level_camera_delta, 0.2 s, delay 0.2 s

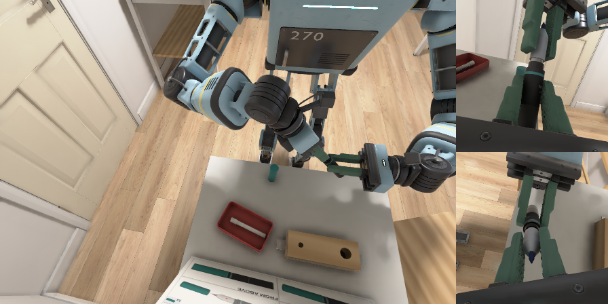R 194 468 283, 66 74 -13, 17 -31 -94, 18. L 234 506 275, -98 4 18, 18 1 98, 22. Base. Camera 614, -5 85 53, 100 6 0

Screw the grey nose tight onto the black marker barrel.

R499503501432424514483 L499499501501501500478 B500500500
